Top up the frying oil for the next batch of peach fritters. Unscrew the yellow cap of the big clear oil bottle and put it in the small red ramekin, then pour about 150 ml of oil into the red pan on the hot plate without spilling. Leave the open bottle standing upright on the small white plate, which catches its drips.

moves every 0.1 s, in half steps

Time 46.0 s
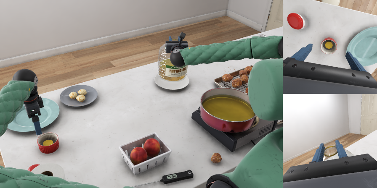C535 R544684643498500600600500502037e653641532 L392717500500600500454500589110e397651372

R500492498
R500494500
hold
hold
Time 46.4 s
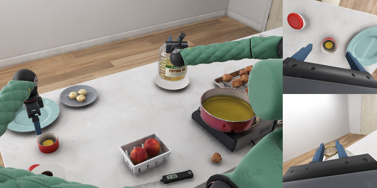C535 R544685643499500600600500501037e653641532 L392717500500600500454500589110e397651372

hold
R502502496
R502514496
R500524496500500498500
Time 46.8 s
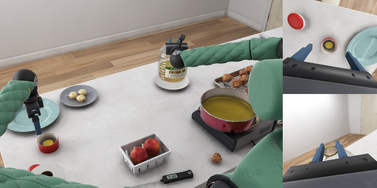C535 R544688643499499600600500501037e653643532 L392717500500600500454500589110e397651372

R500524496
R500516496
R500510496500500500500
R500506496
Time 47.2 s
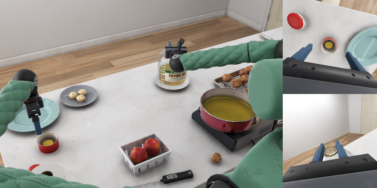C535 R544693643499500600600499501037e652645532 L392717500500600500454500589110e397651372

R502504496
R502504498
R502504498
hold
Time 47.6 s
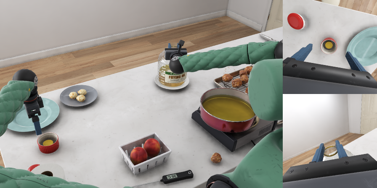C535 R544694643499500600600500501037e651647532 L392717500500600500454500589110e397651372

hold
hold
R502494498500500500500
hold
